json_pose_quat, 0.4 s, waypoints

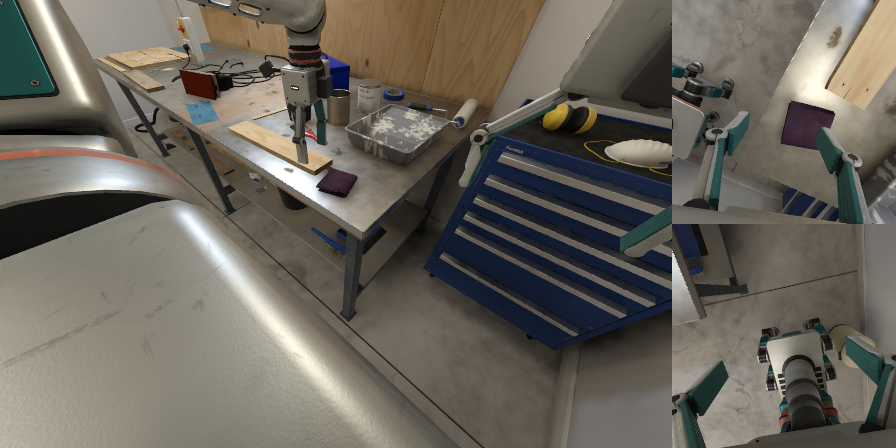R 419 6 1143, 0 0 -100, 0 -100 0, 144. L 489 451 1031, 0 0 -100, 95 30 0, 90. Camera 132 53 1320, 51 45 -74, 67 -75 0
{"right": {"position": [0.419, 0.006, 1.143], "rotation": [0.000, -1.000, 0.000, 0.001], "gripper": 0.144}, "left": {"position": [0.489, 0.451, 1.031], "rotation": [0.000, -0.593, -0.805, 0.000], "gripper": 0.090}}

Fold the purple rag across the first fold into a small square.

{"done": true}
